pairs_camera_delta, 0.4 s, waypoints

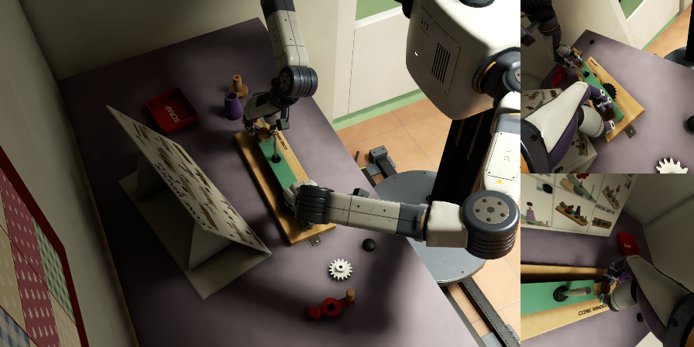R 8 -110 1556, 14 49 86, -97 -10 22, 19, tips 16 30 124, 24 64 125, 6 64 125, -10 40 62, -21 40 56. L 115 95 1405, 6 61 79, 18 78 -61, 18, tips 15 -30 124, 24 -63 125, 6 -64 125, -10 -40 63, -21 -39 57. Base. Camera 1252, -6 -60 -80

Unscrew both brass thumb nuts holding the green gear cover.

R: position x=+0 y=+0 z=+0 rotation rx=-2.6 ry=-23.5 rz=-30.5 grip=-16 thumb thumb_x=+1 thumb_y=+27 thumb_z=-11 index index_x=-2 index_y=-13 index_z=-4 middle middle_x=-1 middle_y=-14 middle_z=-6 ring ring_x=+0 ring_y=+0 ring_z=-3 little little_x=+0 little_y=+0 little_z=-3 | L: position x=-1 y=+0 z=-1 rotation rx=-2.3 ry=-24.4 rz=-31.6 grip=-15 thumb thumb_x=+3 thumb_y=-25 thumb_z=-9 index index_x=-2 index_y=+13 index_z=-5 middle middle_x=+0 middle_y=+14 middle_z=-6 ring ring_x=+0 ring_y=-1 ring_z=-5 little little_x=+0 little_y=-1 little_z=-4 | base forward=+0 left=+0 turn_left=+0.0
